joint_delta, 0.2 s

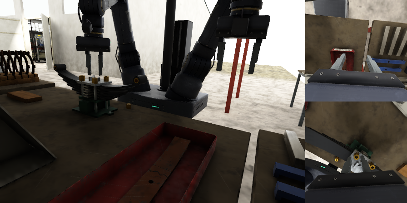R joints -46 32 -25 91 -5 67 165, 447 -49 165, 1 1 -100, 66 -75 0, 27. L joints 31 7 13 88 -21 79 -14, 393 415 221, 0 0 -100, -1 100 0, 66. Torso joints 443. Base. Camera 914 484 258, -82 -49 -28, -53 85 5

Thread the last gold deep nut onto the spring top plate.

R493476522502485525432513
